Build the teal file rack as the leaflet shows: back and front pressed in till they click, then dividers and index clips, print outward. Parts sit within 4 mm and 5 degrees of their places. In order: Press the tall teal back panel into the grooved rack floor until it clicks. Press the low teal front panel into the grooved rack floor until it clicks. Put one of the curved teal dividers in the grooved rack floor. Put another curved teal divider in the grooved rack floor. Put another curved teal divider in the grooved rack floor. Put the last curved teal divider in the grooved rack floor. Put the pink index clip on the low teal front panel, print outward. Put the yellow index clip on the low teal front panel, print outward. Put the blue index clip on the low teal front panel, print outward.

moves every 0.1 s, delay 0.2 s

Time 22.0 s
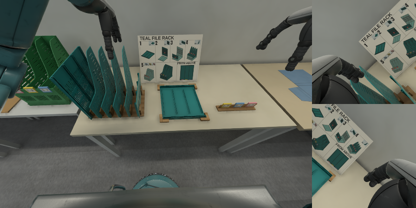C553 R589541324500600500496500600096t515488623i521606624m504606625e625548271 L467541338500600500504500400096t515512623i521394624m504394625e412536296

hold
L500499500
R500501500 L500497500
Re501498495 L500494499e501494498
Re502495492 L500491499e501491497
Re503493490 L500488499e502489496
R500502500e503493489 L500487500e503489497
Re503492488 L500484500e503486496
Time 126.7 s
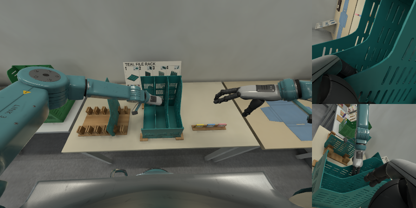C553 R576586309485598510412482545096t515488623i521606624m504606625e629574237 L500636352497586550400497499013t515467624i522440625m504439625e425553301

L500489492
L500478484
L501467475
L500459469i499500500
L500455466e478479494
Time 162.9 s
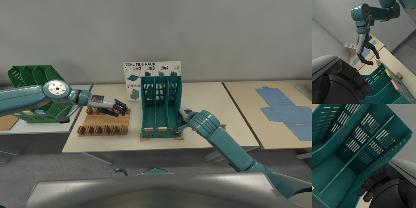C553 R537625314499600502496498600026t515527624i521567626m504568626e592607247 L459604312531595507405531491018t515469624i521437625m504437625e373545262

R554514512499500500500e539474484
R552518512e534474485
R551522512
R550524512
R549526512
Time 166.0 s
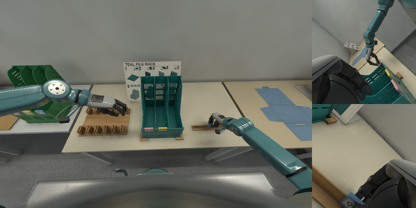C553 R593659326500600501497499600005t515535624i521555626m504556626e616591235 L459604312531595507405531491018t515469624i521437625m504437625e373545262

R500499499m500496498
R500494500
R500488500t501509497
R500479500
R500473500499500500500
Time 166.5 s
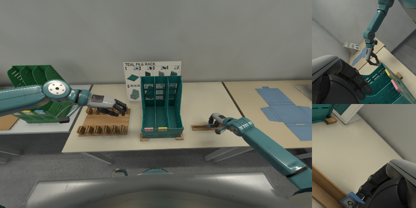C553 R593658326500600501497499600003t515537624i521555625m504556625e616591234 L459604312531595507405531491018t515469624i521437625m504437625e373545262

R500475500
R500483500
R500491500
hold
R500500500
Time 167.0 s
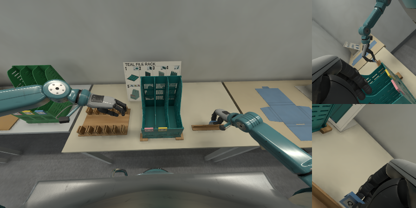C553 R593647326500600500497500600003t515537624i521555625m504555625e620586235 L459604312531595507405531491018t515469624i521437625m504437625e373545262

hold
hold
R494497499
R486492497
R474485494
R464480492500499500500
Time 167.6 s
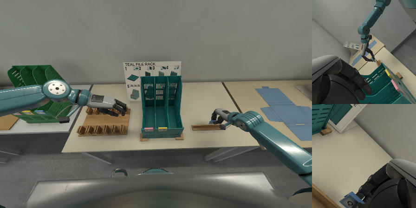C553 R591646325500600500497500600003t515537624i521555625m504555625e620586235 L459604312531595507405531491018t515469624i521437625m504437625e373545262

R457477490
R455476490
R454475490
R454475490
R453477489
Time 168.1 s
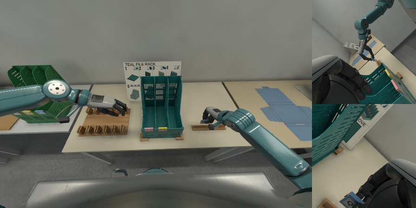C553 R571635321500600500496500600003t515537624i521555625m504555625e616592236 L459604312531595507405531491018t515469624i521437625m504437625e373545262

R451481488
R450487486500499500500
R450492485
R451496485
R455499487e465513512
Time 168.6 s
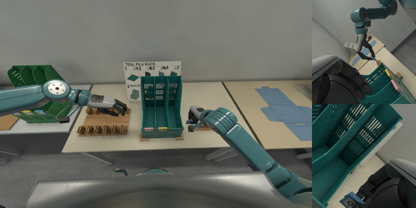C553 R546625314500600501496499600003t515537624i521555625m504555625e601602244 L459604312531595507405531491018t515469624i521437625m504437625e373545262

R469505491
R485510496
R495509498
hold
hold
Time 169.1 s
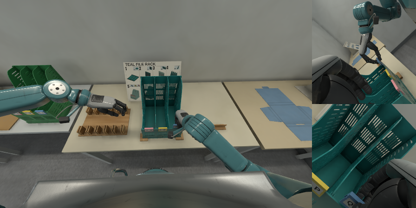C553 R530627309500600500495500600003t515537624i521555625m504555625e587609248 L459604312531595507405531491018t515469624i521437625m504437625e374545262

hold
hold
R500503500499500500500
R500505499499500499500
R500506499
R500507500
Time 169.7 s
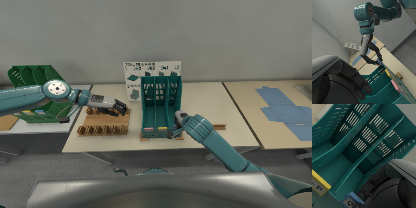C553 R530628309500600500495500600003t515537624i521555625m504555625e587609247 L459604312531595507405531491018t515469624i521437625m504437625e373545262

R500507501
R500506502
R500506501
R500507500
R500505500
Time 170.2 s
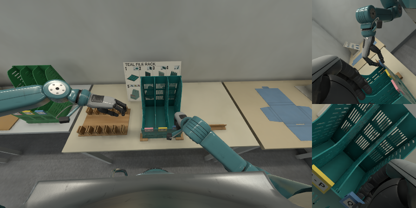C553 R530631310501600499495501600003t515537624i521555625m504555625e587609246 L459604312531595507405531491018t515469624i521437625m504437625e373545262

hold
hold
R500500500
hold
R500502500
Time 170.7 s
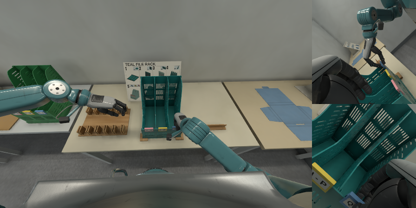C553 R530633310501600499495501600003t515537624i521555625m504555625e587609245 L459604312531595507405531491018t515469624i521437625m504437625e373545262

R500504499
R500506499
R500506500
R500504500
hold
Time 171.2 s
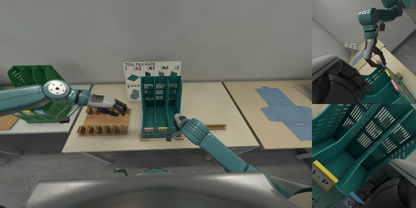C553 R530635309501600499495501600003t515537624i521555625m504555625e588609245 L459604312531595507405531491018t515469624i521437625m504437625e373545262

hold
R500499500t500505498i500497499m500498499
Rt500499500i500499500m500499500
R500499500i500501500m500501500
Rt500498500i500502500m500502500
Rt500498500i500502500m500503500
Rt500497500i500503500m500503500
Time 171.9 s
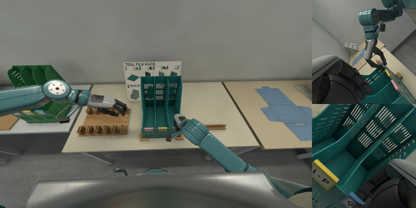C553 R530635309501600499495501600005t515536624i521556626m504556626e588609244 L459604312531595507405531491018t515469624i521437625m504437625e373545262

Rt500492500i500509500m500509500
Ri500509500m500509500
hold
hold
R500493500
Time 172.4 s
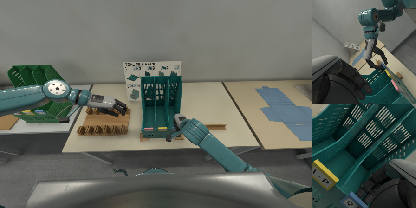C553 R530635309501600499495501600017t515530624i521562625m504562625e588609244 L459604312531595507405531491018t515469624i521437625m504437625e373545262

R501485500500499500500
R505475502500498500500
R512470504500495500500
R526477508500490500500
R539488512499485500500
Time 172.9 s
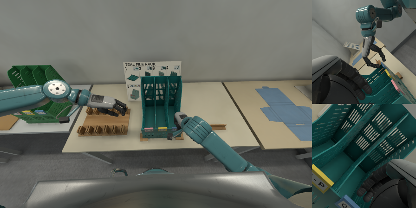C553 R530629310501600500494500600025t515527624i521567626m504567626e588609247 L459604312531595507405531491018t515469624i521437625m504437625e374545262

R546495514499483500500
R546496514500483500500
R543497513500484501500e547462492
R538497512500485501500
R529497510500489500500
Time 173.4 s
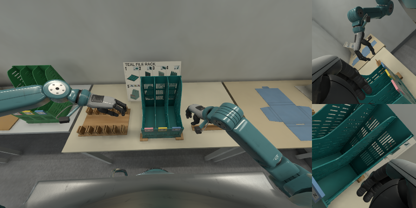C553 R547622315501600499472501596025t515527624i521567626m504567626e608597247 L459604312531595507405531491018t515469624i521437625m504437625e373545262

R519498506500493500500
R509499503
hold
hold
hold
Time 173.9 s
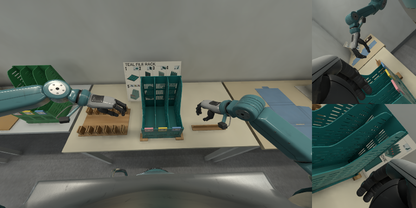C553 R562621320501600500453501588025t515527624i521567626m504567626e621584245 L459604312531595507405531491018t515469624i521437625m504437625e373545262

hold
hold
R500501499
hold
hold
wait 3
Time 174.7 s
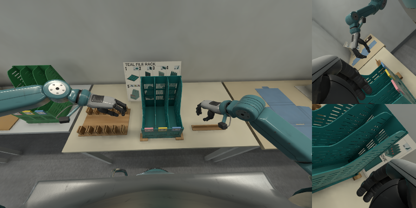C553 R563621320501600500454501589025t515527624i521567626m504567626e621584245 L459604312531595507405531491018t515469624i521437625m504437625e373545262

hold
hold
hold
hold
hold
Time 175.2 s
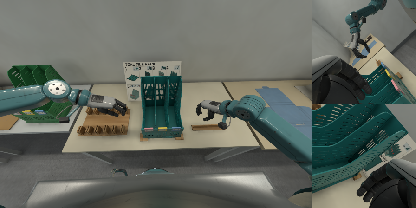C553 R563621320501600499454501589025t515527624i521567626m504567626e621584245 L459604312531595507405531491018t515469624i521437625m504437625e373545262

done
